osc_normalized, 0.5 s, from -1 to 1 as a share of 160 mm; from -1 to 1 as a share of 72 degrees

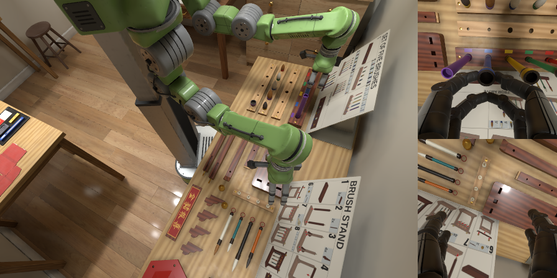R 380 -446 179, 0 0 -100, 0 100 0, 126, tips 18 -74 147, 18 74 147, -18 74 147, -18 -74 147. L 574 -36 171, 0 -1 -100, 39 92 -1, 18, tips 19 15 145, 18 -19 146, -18 -4 141, -18 5 141. Base. Camera 279 -664 866, -16 47 -87, 99 7 -15

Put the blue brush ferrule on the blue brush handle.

[0.009, -0.001, -0.005, 0.000, 0.000, 0.000, -1.00, 0.000, 0.000, 0.000, 0.000, 0.000, 0.000, 0.000, 0.000, 0.000, 0.000, 0.000, 0.000, 0.025, -0.010, 0.168, 0.000, 0.000, 0.000, 0.94, 0.000, 0.000, 0.000, 0.000, 0.000, 0.000, 0.000, 0.000, 0.000, 0.000, 0.000, 0.000, 0.000, 0.000, 0.000]
